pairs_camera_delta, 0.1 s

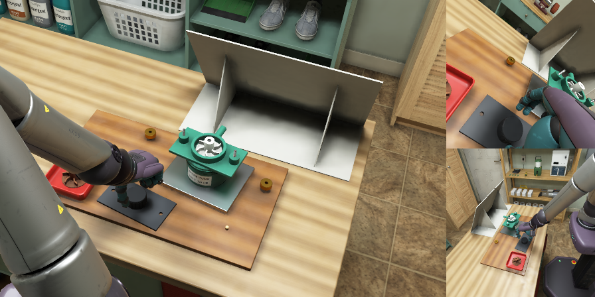R -179 84 1130, -6 68 74, 46 -64 62, 58, tips 15 10 124, 24 83 125, 7 83 125, -10 40 66, -21 39 60. Base. Camera 1836, 6 -68 -73

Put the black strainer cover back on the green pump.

position x=-1 y=+2 z=+2 grip=-1 thumb thumb_x=+0 thumb_y=+0 thumb_z=+0 index index_x=+0 index_y=-1 index_z=+0 middle middle_x=+0 middle_y=+0 middle_z=+0 ring ring_x=+0 ring_y=+0 ring_z=+0 little little_x=+0 little_y=+0 little_z=+0 | base forward=+0 left=+0 turn_left=+0.0
